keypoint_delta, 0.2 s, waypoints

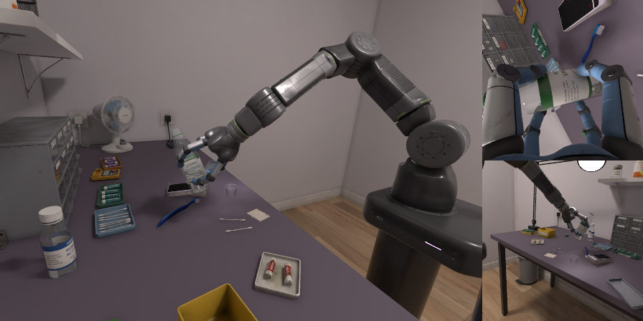R -117 226 604, -71 69 14, 33 50 -80, 70, tips 0 -45 146, 43 -2 146, -2 41 146, -41 1 146. Camera 375, 2 31 95, 100 -5 0

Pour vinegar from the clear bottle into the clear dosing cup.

R520488524544544501532513515t500510498i485510496m509485496r515490496
